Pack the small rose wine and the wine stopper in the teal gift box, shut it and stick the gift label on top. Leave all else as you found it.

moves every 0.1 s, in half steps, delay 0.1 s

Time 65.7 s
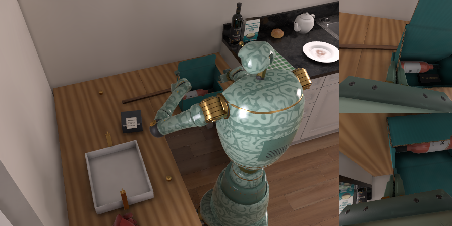C546 R577832643470565570408501460002e656828600 L513831624486565575598501517002e487813522

R485510486515528508500 L527516498515476501500
R491516484522518510500 L521522493523484505500
R496520487528506510500 L516526491528494508500
R500522487530498509500e535496510 L511528488530502509500
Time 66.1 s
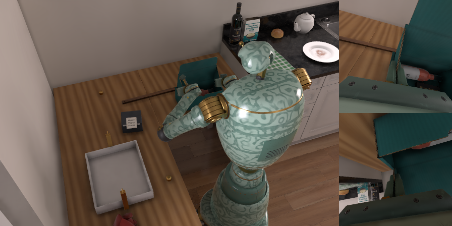C546 R574835640480552583403498478002e654831595 L517834623471552580594499535002e494822519

R501520489529496505500e531492513 L507528489526506509500
R501516491522494503500e524494509 L505524490519506507500
R500512494515494501514 L506520492510506505500
L506514494503504501500
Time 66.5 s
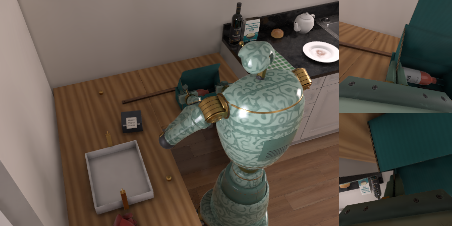C546 R575839639476533591403497476017e659830597 L517838622470532590594498533002e495823511

hold
L503508497496502499500
R501500497
R505494482
